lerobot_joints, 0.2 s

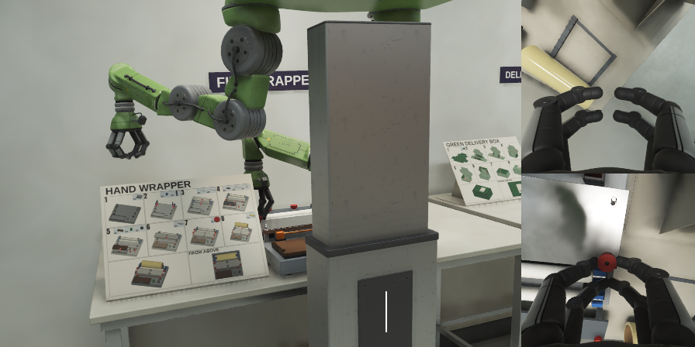R joints -48 0 35 73 129 137 79, 366 121 111, -1 1 -100, -12 99 1, 20, tips 18 -19 146, 18 17 146, -18 5 145, -18 -4 145. L joints 35 17 78 19 120 148 29, 497 493 311, 0 0 -100, -57 82 0, 14, tips 18 15 131, 18 -15 131, -18 -15 130, -18 15 131. Torso joints 845. Base. Camera -934 522 462, 94 -31 -15, -32 -95 -4
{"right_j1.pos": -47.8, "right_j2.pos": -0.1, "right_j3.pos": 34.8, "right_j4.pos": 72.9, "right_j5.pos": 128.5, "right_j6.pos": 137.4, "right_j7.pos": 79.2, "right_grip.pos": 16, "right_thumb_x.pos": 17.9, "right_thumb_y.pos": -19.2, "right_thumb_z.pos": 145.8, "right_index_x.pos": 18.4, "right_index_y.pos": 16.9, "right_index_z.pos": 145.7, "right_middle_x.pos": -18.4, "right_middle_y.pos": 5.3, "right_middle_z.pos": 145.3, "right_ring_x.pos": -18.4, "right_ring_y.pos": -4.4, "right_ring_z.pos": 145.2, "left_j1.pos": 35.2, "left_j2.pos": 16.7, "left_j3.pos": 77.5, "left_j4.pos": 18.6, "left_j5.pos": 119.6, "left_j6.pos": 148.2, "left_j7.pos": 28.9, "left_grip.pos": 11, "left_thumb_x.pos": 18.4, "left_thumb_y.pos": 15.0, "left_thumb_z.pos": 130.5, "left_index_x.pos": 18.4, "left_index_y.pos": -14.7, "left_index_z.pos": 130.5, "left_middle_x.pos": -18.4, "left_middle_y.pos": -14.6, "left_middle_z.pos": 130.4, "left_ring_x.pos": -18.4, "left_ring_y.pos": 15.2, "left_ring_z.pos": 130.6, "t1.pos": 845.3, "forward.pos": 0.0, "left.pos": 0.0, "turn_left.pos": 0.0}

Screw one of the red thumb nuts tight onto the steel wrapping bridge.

{"right_j1.pos": -47.3, "right_j2.pos": 0.1, "right_j3.pos": 31.3, "right_j4.pos": 77.2, "right_j5.pos": 127.1, "right_j6.pos": 138.9, "right_j7.pos": 103.5, "right_grip.pos": 4, "right_thumb_x.pos": 17.8, "right_thumb_y.pos": 1.6, "right_thumb_z.pos": 137.3, "right_index_x.pos": 19.4, "right_index_y.pos": -13.9, "right_index_z.pos": 130.7, "right_middle_x.pos": -18.4, "right_middle_y.pos": -23.0, "right_middle_z.pos": 126.6, "right_ring_x.pos": -18.4, "right_ring_y.pos": 24.2, "right_ring_z.pos": 126.4, "left_j1.pos": 35.2, "left_j2.pos": 16.9, "left_j3.pos": 77.4, "left_j4.pos": 18.5, "left_j5.pos": 119.6, "left_j6.pos": 148.2, "left_j7.pos": 29.0, "left_grip.pos": 11, "left_thumb_x.pos": 18.4, "left_thumb_y.pos": 15.3, "left_thumb_z.pos": 130.5, "left_index_x.pos": 18.4, "left_index_y.pos": -14.5, "left_index_z.pos": 130.4, "left_middle_x.pos": -18.4, "left_middle_y.pos": -14.7, "left_middle_z.pos": 130.3, "left_ring_x.pos": -18.4, "left_ring_y.pos": 15.3, "left_ring_z.pos": 130.5, "t1.pos": 845.1, "forward.pos": 0.1, "left.pos": 0.0, "turn_left.pos": 0.0}
